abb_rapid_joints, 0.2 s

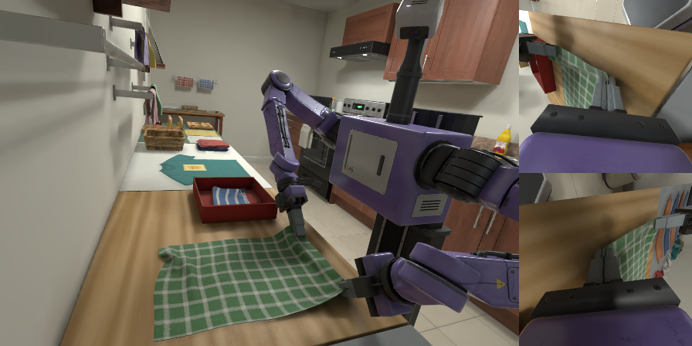R joints 127 23 41 130 -10 -3 20, 340 45 29, -1 70 -71, -1 71 70, 6. L joints 115 106 52 129 -38 -79 37, 337 266 28, 0 -71 -71, 0 71 -71, 5. Torso joints 647. Base. Camera 690 623 393, -33 -90 -30, -94 31 11
T_ROB_R: MoveAbsJ [126.6,23.0,40.8,129.9,-10.4,-3.0,20.0], vmax, fine, tool0;
T_ROB_R: g_MoveTo 6.3;
T_ROB_L: MoveAbsJ [114.9,106.2,51.9,128.7,-38.0,-79.3,36.6], vmax, fine, tool0;
T_ROB_L: g_MoveTo 4.8;
Set_torso [647.1];
Set_base [0.0,0.0,0.0];

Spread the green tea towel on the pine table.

T_ROB_R: MoveAbsJ [126.6,21.7,40.3,130.2,-10.5,-1.8,19.9], vmax, fine, tool0;
T_ROB_R: g_MoveTo 5.1;
T_ROB_L: MoveAbsJ [114.4,106.9,51.3,129.0,-38.9,-78.9,35.8], vmax, fine, tool0;
T_ROB_L: g_MoveTo 0.0;
Set_base [-0.1,0.0,0.0];
